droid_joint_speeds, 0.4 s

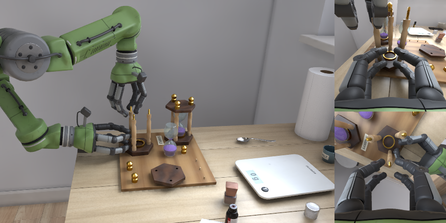R joints -42 9 52 42 134 129 -34, 448 133 126, 0 0 -100, -87 -50 0, 21, tips 18 -18 147, 18 18 147, -18 17 146, -18 -17 146. L joints -51 -29 15 81 68 66 4, 437 86 49, 98 11 -16, 11 -99 1, 13, tips 18 15 146, 18 -15 146, -18 -15 147, -18 15 146. Torso joints 725. Base. Camera 414 -733 506, 16 90 -41, 99 -16 4

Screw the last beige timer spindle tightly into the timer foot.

[0.02, -0.25, 0.38, -0.18, 0.05, -0.10, -1.99, 0.84, 0.000, 0.000, 0.000, 0.000, 0.000, 0.000, 0.000, 0.000, 0.000, 0.000, 0.000, 0.000, 0.00, 0.00, 0.00, 0.00, 0.00, 0.00, 0.00, 0.89, 0.000, 0.000, 0.000, 0.000, 0.000, 0.000, 0.000, 0.000, 0.000, 0.000, 0.000, 0.000, 0.000, 0.000, 0.000, 0.000]
